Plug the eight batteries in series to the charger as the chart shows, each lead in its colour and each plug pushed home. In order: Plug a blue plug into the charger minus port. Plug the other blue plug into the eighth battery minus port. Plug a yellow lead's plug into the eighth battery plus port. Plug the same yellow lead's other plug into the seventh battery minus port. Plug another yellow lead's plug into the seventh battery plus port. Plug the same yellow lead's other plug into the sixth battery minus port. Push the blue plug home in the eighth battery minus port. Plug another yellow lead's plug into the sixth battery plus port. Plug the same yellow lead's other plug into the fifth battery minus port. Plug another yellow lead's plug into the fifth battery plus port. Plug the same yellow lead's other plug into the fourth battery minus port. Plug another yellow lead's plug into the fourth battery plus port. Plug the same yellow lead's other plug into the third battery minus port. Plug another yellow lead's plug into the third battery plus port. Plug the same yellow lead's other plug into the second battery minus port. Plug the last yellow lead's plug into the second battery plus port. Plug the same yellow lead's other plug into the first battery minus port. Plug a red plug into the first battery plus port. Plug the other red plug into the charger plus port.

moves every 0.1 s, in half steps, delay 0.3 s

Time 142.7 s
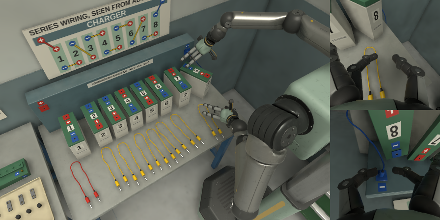C555 R546738512463590523432490427030t500475629i523602629m500523631r477603629e643655480 L584765441491553585600506507034t500526645i523398629m500475646r477398629e576726304

hold
R504498498 L503500500
hold
R503498500
hold
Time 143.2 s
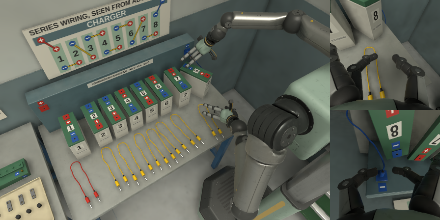C555 R546738512463590523432490427030t500475629i523602629m500523631r477603629e643655480 L584765441491553585600506506034t500526645i523398629m500475646r477398629e575726303

hold
R496512499 L500498500
R490526502
R486532503
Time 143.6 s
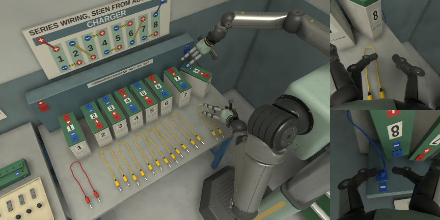C555 R546738513462590523432490427030t500475629i523602629m500523631r477603629e644655480 L584765441491553585600506506034t500526645i523398629m500475646r477398629e576726304

R487528505
R489524503
R493520505
R496510502
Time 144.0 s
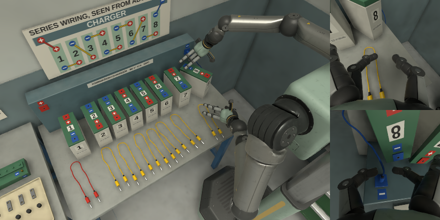C555 R543745514463590523432490427030t500475629i523602629m500523631r477603629e639658477 L584765441491553585600506506034t500526645i523398629m500475646r477398629e576726304

R500502500
hold
Rt500503500m500498500
Rt500506500m500495500
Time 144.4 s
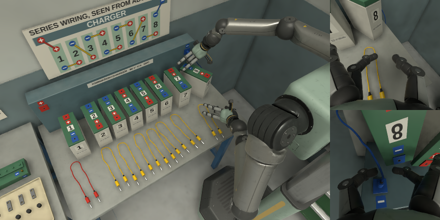C555 R542748514463590523432490427030t500475629i523602629m500523631r477603629e637660476 L584765441491553585600506506034t500526645i523398629m500475646r477398629e576726304

hold
Rm500495500
Rt500503500m500495500
Rm500495500
Rt500503500m500495500
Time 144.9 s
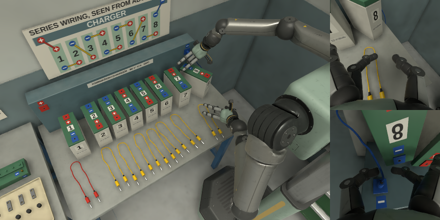C555 R542748514462590523432490427022t500479629i523602629m500519631r477603629e637660476 L584765441491553585600506506034t500526645i523398629m500475646r477398629e576726304

Rt500503500m500495500
Rt500504500m500495500
Rt500504500m500495500
Rt500504500m500495500
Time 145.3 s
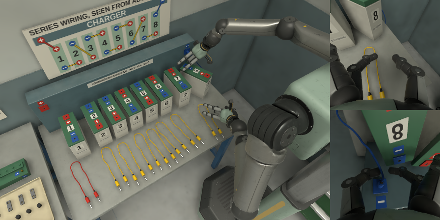C555 R542748514462590523432490427014t500482629i523602629m500514631r477603629e637660476 L584765441491553585600506506034t500526645i523398629m500475646r477398629e576726304

Rt500504500m500495500
Rt500505500m500496500
Rt500505499m500497500
Rt500505499
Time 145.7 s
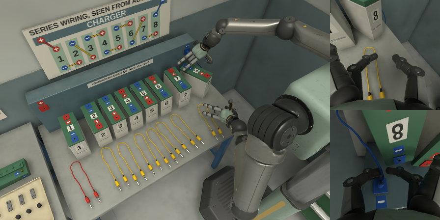C555 R542748514463590523432490427005t500486629i523602629m500508631r477603629e637660476 L584765441491553585600506506034t500526645i523398629m500475646r477398629e576726304

Rt500505499
Rt500502498i500499501m500496497r500499501
Rt500505496i500496504m500490494r500495504
Rt500508494i500494505m500485490r500494505
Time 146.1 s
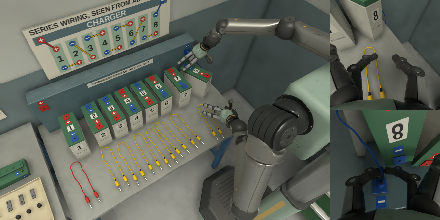C555 R542748514463590523432491427000t500490630i523602629m500505631r477603629e637660476 L584765441491553585600506506034t500526645i523398629m500475646r477398629e576726304

Rt500509494i500493505m500484490r500494505
Ri500492506r500494505
Ri500495504r500494505
R503496497500498500500i500498502r500493505
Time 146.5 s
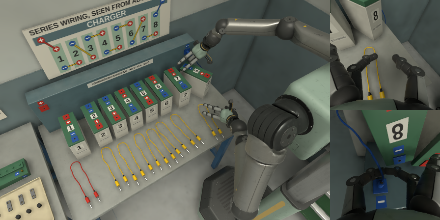C555 R542748514463590523432490427000t500492628i523595635m500504630r477598633e637660476 L584765441491553585600506506034t500526645i523398629m500475646r477398629e576726304

R510488495500494500500r500493504
R518480492501492499500r500494504
R524476492500490497500i500500499r500494504
R525476491500488497500r500493504
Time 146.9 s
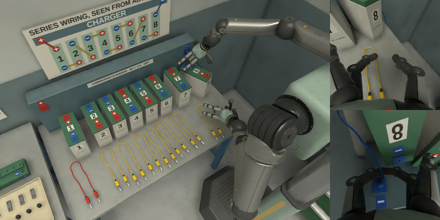C555 R542747514462590523433490427000t500492629i523589640m500503630r477591638e637660476 L584765441491553585600506506034t500526645i523398629m500475646r477398629e576726304

R528478493500486497500i500501499r500496502
R530478497500486497500
R535482503500486497500r500498501e527480515
R540486507500484497500r500497501
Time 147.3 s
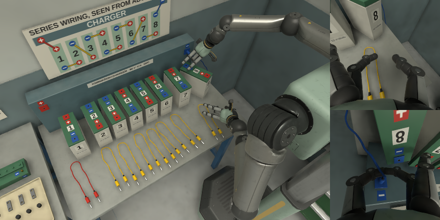C555 R546743513462590520439492421000t500492629i523585642m500503630r477584643e642657479 L584765441491553585600506506034t500526645i523398629m500475646r477398629e576726304

R543486510500484497500
R546486510501482499500
R547488511501482499500r500497501
R547488514500484497500
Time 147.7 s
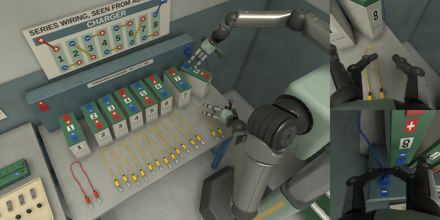C555 R553740514462591516448493415000t500492629i523584643m500503630r477581644e649653482 L584765441491553585600506506034t500526645i523398629m500475646r477398629e576726304

R546486512500484497500
R544486511501484499500
R543488507500482500500
R544486503499482499500
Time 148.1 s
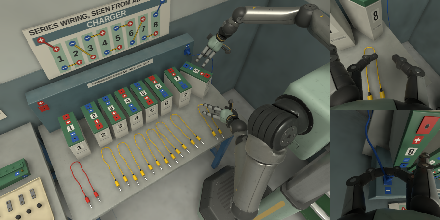C555 R562738516462592512459495409000t500492629i523584643m500503630r477578645e657651485 L584765441491553585600506506034t500526645i523398629m500475646r477398629e576726304

R539482496
R533482487
R526482481500504500500
R522480477500506500500
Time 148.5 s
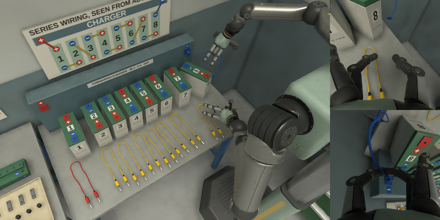C555 R571736518462592507471495404000t500492629i523584643m500503630r477578645e665649487 L584765441491553585600506506034t500526645i523398629m500475646r477398629e575726304

R520482475500508500500
R520482475500506500500e520486502 Le499502504
R519482474500506500500
R519482474500506500500
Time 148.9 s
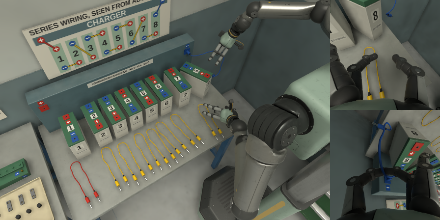C555 R577732514462592508468495405000t500492629i523584643m500503630r477578645e673647488 L584765441491553585600506506034t500526645i523398629m500475646r477398629e576726304

R517482475500506500500
R516482477500506500500
hold
R504494493
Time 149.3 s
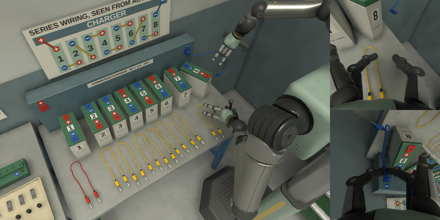C555 R581729509462592510464495407000t500492629i523584643m500503630r477578645e678645488 L584765441491553585600506506034t500526645i523398629m500475646r477398629e575726304

hold
hold
hold
hold
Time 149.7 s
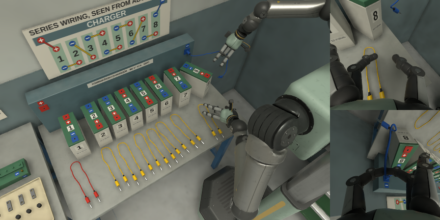C555 R582727507463592511462495408000t500492629i523584643m500503630r477578645e681644488 L584765441491553585600506506034t500526645i523398629m500475646r477398629e575726304

hold
hold
hold
hold
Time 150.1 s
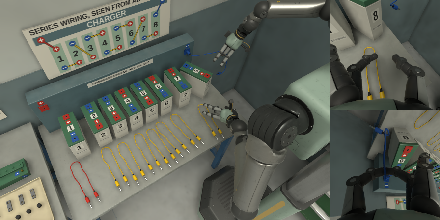C555 R582727507463592510462495408000t500492629i523584643m500503630r477578645e681644488 L584765441491553585600506506034t500526645i523398629m500475646r477398629e575726304

hold
hold
hold
hold
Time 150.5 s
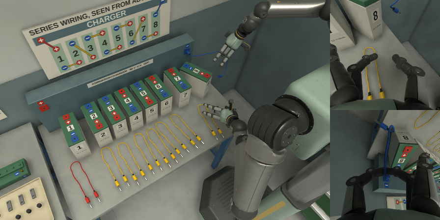C555 R582727507463592510462495408000t500492629i523584643m500503630r477578645e681644488 L584765441491553585600506506034t500526645i523398629m500475646r477398629e575726304

hold
hold
hold
hold
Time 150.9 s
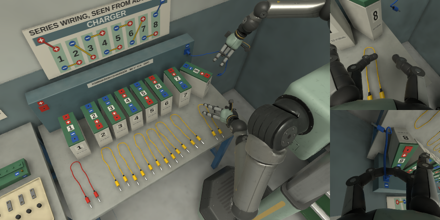C555 R582727507463592510462495408000t500492629i523584643m500503630r477578645e681644488 L584765441491553585600506506034t500526645i523398629m500475646r477398629e575726304

hold
hold
hold
hold
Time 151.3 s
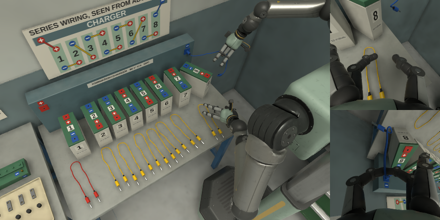C555 R582727507463592510462495408000t500492629i523584643m500503630r477578645e681644488 L584765441491553585600506506034t500526645i523398629m500475646r477398629e575726304

hold
hold
hold
hold
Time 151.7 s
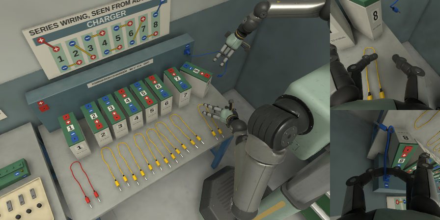C555 R582727507463592510462495408000t500492629i523584643m500503630r477578645e681644488 L584765441491553585600506506034t500526645i523398629m500475646r477398629e575726304

hold
hold
hold
hold
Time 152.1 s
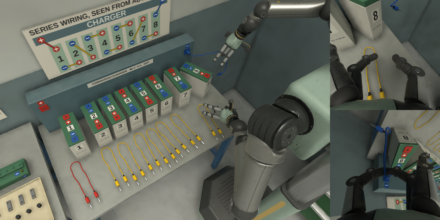C555 R582727507463592510462495408000t500492629i523584643m500503630r477578645e681644488 L584765441491553585600506506034t500526645i523398629m500475646r477398629e575726304

hold
hold
hold
hold
